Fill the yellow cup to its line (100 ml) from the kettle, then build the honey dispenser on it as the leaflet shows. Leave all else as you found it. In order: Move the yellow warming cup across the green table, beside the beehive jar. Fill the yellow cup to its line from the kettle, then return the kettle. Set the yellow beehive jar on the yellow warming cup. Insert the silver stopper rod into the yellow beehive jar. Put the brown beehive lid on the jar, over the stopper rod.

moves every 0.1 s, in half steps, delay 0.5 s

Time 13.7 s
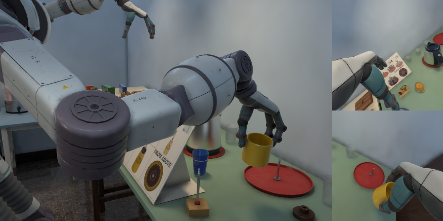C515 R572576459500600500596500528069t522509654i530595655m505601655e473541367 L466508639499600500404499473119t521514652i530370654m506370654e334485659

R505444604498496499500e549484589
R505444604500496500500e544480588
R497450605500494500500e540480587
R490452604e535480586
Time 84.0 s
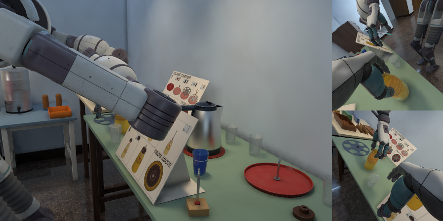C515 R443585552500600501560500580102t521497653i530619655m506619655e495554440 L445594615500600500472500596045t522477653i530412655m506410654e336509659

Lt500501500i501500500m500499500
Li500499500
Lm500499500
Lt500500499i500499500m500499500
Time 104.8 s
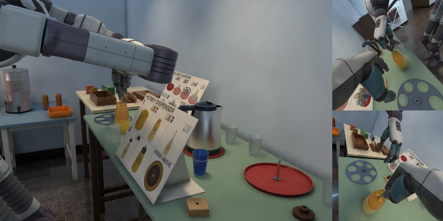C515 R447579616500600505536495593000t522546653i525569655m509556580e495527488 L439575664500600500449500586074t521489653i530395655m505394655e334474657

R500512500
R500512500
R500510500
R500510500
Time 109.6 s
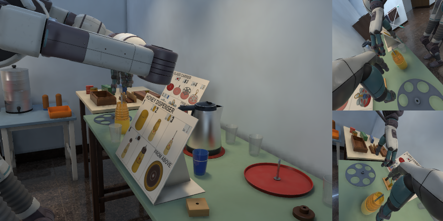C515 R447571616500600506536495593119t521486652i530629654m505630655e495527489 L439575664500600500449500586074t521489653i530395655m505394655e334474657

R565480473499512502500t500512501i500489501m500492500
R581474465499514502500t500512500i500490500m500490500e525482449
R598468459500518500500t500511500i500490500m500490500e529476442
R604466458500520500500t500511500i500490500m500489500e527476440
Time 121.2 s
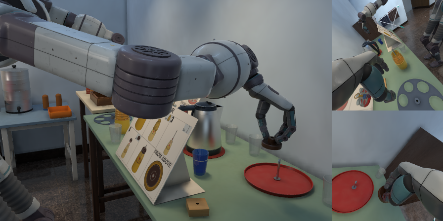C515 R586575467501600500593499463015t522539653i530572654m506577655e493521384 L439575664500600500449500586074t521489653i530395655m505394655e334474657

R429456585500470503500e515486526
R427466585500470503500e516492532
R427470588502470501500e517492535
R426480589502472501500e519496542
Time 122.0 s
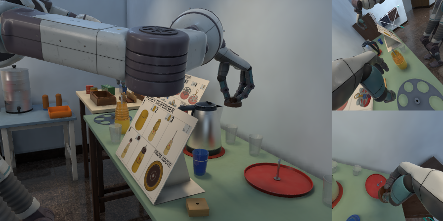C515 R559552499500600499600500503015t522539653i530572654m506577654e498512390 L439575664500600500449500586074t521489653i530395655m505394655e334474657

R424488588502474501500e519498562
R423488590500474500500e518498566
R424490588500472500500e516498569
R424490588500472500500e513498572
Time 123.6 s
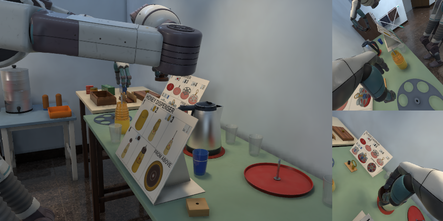C515 R495545572500600499569500572015t522539653i530572654m506577654e509511445 L439575664500600500449500586074t521489653i530395655m505394655e334474657

R414528575503482500500e475512581
R413530573503482500500e473506580
R417532571502482501500e475478576
R429532562502482501500e478474563
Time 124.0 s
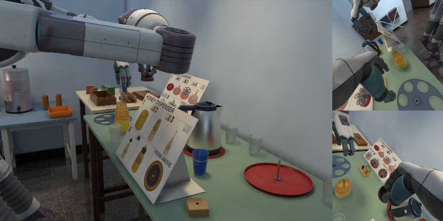C515 R478548589500600499560501580015t522539653i530572654m506577654e506513464 L439575664500600500449500586074t521489653i530395655m505394655e334474657

R444536548502484501500t501510497e477496548
R459550535
R475556524
R486556512
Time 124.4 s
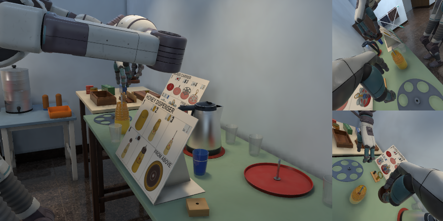C515 R460554605500600499549501587015t522539653i530572654m506577654e501515482 L439575664500600500449500586074t521489653i530395655m505394655e334474657

R495544504e492544501
R499524502501500498500e494534498
hold
hold
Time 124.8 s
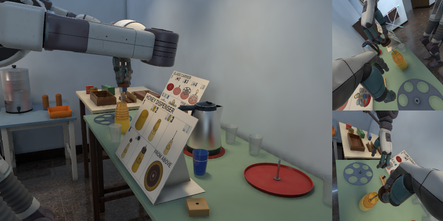C515 R448562616500600499540501592015t522539653i530572654m506577654e496514493 L439575664500600500449500586074t521489653i530395655m505394655e334474657

hold
hold
R498502496
R495504494
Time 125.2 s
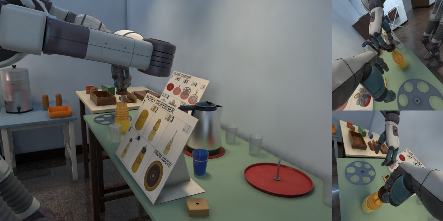C515 R446572617500600499540501592015t522539653i530572654m506577654e494522494 L439575664500600500449500586074t521489653i530395655m505394655e334474657

R496508495
R497510498
R500512500
R500512500
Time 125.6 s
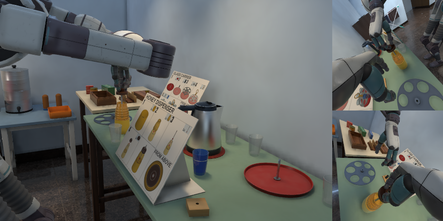C515 R446572618501600499540500592015t522539653i530572654m506577654e494522494 L439575664500600500449500586074t521489653i530395655m505394655e334474657

R500510500
R500510500
R500510500
R500512500
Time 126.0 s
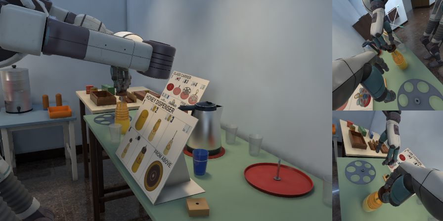C515 R446573617501600499540500592015t522539653i530572654m506577654e494523494 L439575664500600500449500586074t521489653i530395655m505394655e334474657

R500512500
R500512500
R500512500
R500512500
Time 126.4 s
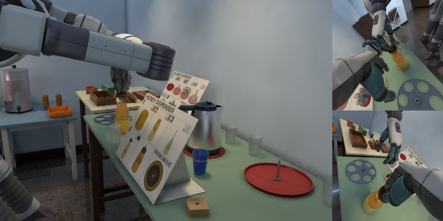C515 R445575617500600499540500592015t522539653i530572654m506577654e493525494 L439575664500600500449500586074t521489653i530395655m505394655e334474657

R500512500
R500510500
R501510498
R501512498
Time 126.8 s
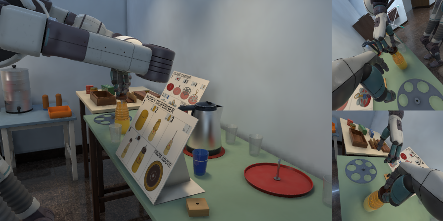C515 R445578617501600499540500592015t522539653i530572654m506577654e493526493 L439575664500600500449500586074t521489653i530395655m505394655e334474657

R500512500
R502512501t501510498m500493497
R502510501e501500498
R500512500
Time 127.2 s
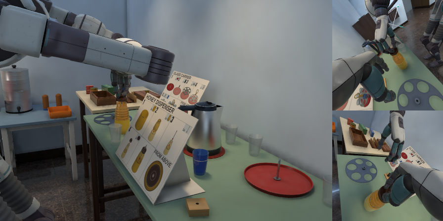C515 R445580617500600499540500592015t522539653i530572654m506577654e493528493 L439575664500600500449500586074t521489653i530395655m505394655e334474657

R500510500e497514498
R500510500e492528494
R500510500e489534494
R499512502e489532494
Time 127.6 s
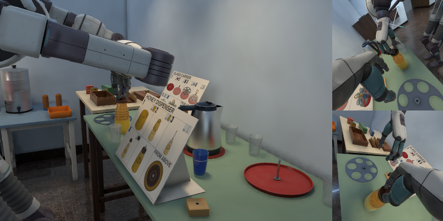C515 R445582617501600499540500592015t522539653i530572654m506577654e492529493 L439575664500600500449500586074t521489653i530395655m505394655e334474657

R500514500e494524495
R500498500e502496501
hold
hold
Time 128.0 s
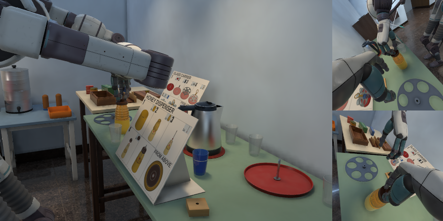C515 R446585617500600499540501592015t522539653i530571654m506576654e492532492 L439575664500600500449500586074t521489653i530395655m505394655e334474657

hold
hold
hold
Rt500508498i500497499m500495498
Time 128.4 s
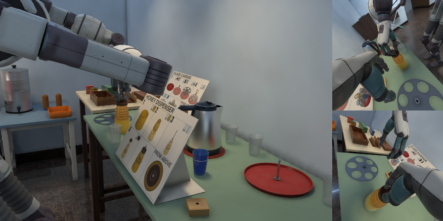C515 R445586617500600499540500592014t523539653i530571654m506576654e490535492 L439575663500600500449500586074t521489653i530395655m505394655e334474657

Rt500503499i500499499m500498499
Rt500499500i500501500m500501500
hold
Rt500499500i500501500m500501500
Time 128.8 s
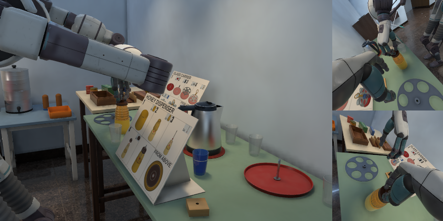C515 R446585617501600499540500592014t523539653i530571654m506576654e491535492 L439575664500600500449500586074t521489653i530395655m505394655e334474657

Ri500501500m500501500
Rt500497500i500503500m500503500
Rt500494500i500510500m500507500
Rt499493500i500511500m500507500
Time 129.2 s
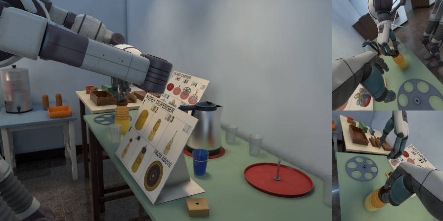C515 R446586617501600499540500592016t522537653i530571654m505577654e491535492 L439575664500600500449500586074t521489653i530395655m505394655e334474657

Rt499497500i500509501
hold
hold
Rt500499500i500501500
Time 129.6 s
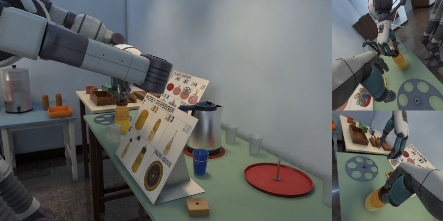C515 R446585617501600499540500592019t522536653i530573654m505579654e491535492 L439575664500600500449500586074t521489653i530395655m505394655e334474657

R500488500t500496500i500504500m501504501
R498470499t500495500i500506500m501505501
R498448499
R500432500m500502500
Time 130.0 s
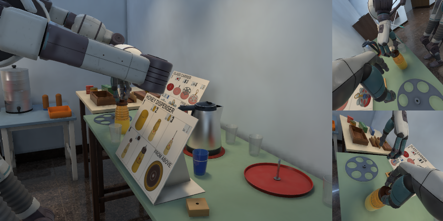C515 R446585617501600499540500592034t522531653i530584655m505585654e491535492 L439575664500600500449500586074t521489653i530395655m505394655e334474657

R505420496e512454504
R512414494t500499500e522426501
R526416485e530404487
R541422478e535398473
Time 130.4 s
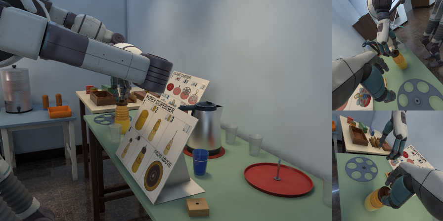C515 R445583617501600499540500592040t521528653i530588655m506588655e491533492 L439575664500600500449500586074t521489653i530395655m505394655e334474657

R549430474e533400462
R546442475e526428462
R537454480e517458470
R525470486
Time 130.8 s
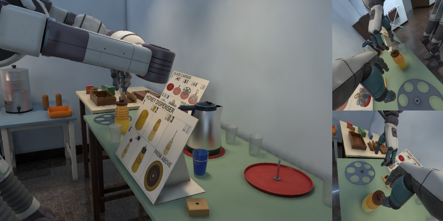C515 R446567616501600500540500592044t521526653i530591655m506590655e494524493 L439575664500600500449500586074t521489653i530395655m505394655e334474657

R513484492
hold
hold
hold
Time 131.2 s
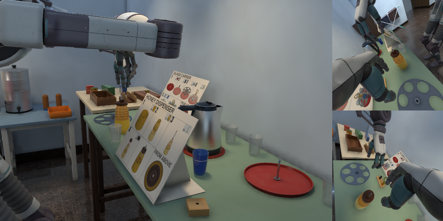C515 R455552611501600500540500592045t521526653i530591655m506590655e500505487 L439575664500600500449500586074t521489653i530395655m505394655e334474657

hold
hold
hold
hold
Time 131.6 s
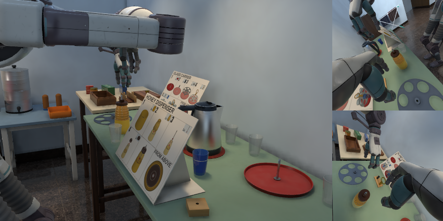C515 R459548609500600500540500592045t521526653i530591655m506590655e502502484 L439575664500600500449500586074t521489653i530395655m505394655e334474657

hold
hold
hold
hold
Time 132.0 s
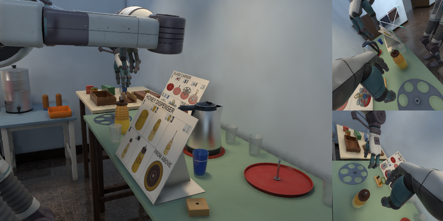C515 R459548609501600500540500592045t521526653i530591655m506590655e501502484 L439575664500600500449500586074t521489653i530395655m505394655e334474657

hold
hold
hold
hold
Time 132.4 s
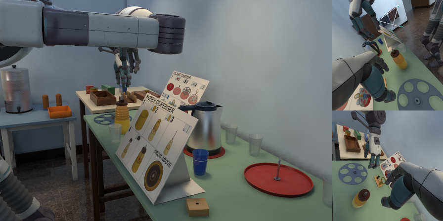C515 R459548609501600500540500592045t521526653i530591655m506590655e501502484 L439575664500600500449500586074t521489653i530395655m505394655e334474657

hold
hold
hold
hold
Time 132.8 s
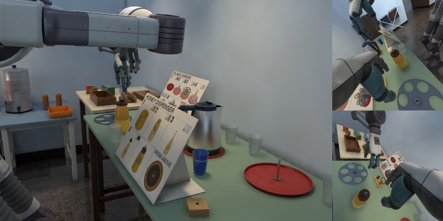C515 R459548609501600500540500592045t521526653i530591655m506590655e501502484 L439575664500600500449500586074t521489653i530395655m505394655e334474657

hold
hold
hold
hold
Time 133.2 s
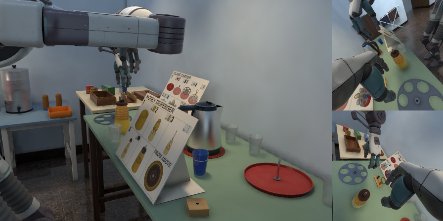C515 R459548609501600500540500592045t521526653i530591655m506590655e501502484 L439575664500600500449500586074t521489653i530395655m505394655e334474657

done
